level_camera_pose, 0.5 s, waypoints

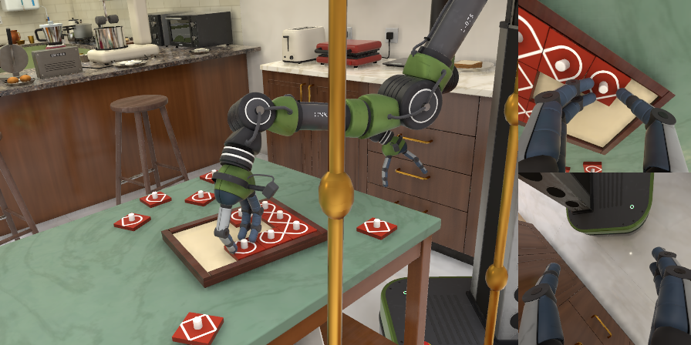R 490 682 1606, 26 90 -35, -96 28 -1, 126, tips 0 -75 146, 12 74 147, -12 74 147. L -66 441 783, 1 100 1, -54 2 -84, 30, tips 0 25 145, 12 -23 147, -12 -19 146. Base. Camera 1293, -3 36 93, 100 7 0
R622671652526590465404528499126t500500500i500500500m500500500 L484610446501600501446502416030t500500500i500500500m500500500 B500500500

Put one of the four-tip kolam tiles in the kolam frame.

R622671652525590466404527500126 L501603451501600501459501409024t500496501i500504500
